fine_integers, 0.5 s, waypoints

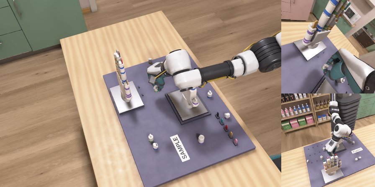R 517 -532 933, 0 0 -100, 19 -98 -1, 4, tips 15 33 124, 16 59 125, 7 44 65, -10 41 58, -21 40 53. Base. Camera 873 133 1783, -25 -60 -76, -87 48 -9
51658,-53230,93299,-31226,-2943,34,350,1500,3302,12389,1568,5889,12539,676,4415,6525,-955,4092,5766,-2141,4048,5251,0,0,0

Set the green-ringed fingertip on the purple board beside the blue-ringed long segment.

52280,-56201,97967,-30102,-8848,5,0,1606,4658,11916,1764,4645,12028,676,4515,6325,-1055,4192,5666,-2170,4231,5058,3,2,2
